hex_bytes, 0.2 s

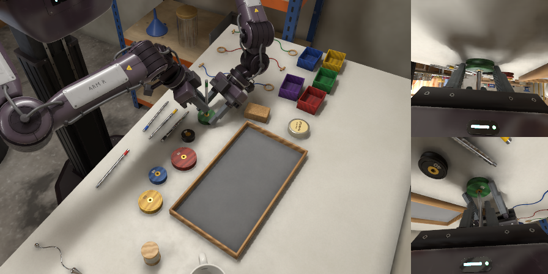R -6 709 715, 56 82 9, -14 -1 99, 20. L 2 752 717, -66 60 -44, 56 0 -83, 54. Camera 1571, 0 77 64, 100 0 0

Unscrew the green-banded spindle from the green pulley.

7E782480CB217EFC76D22801805801800800800985
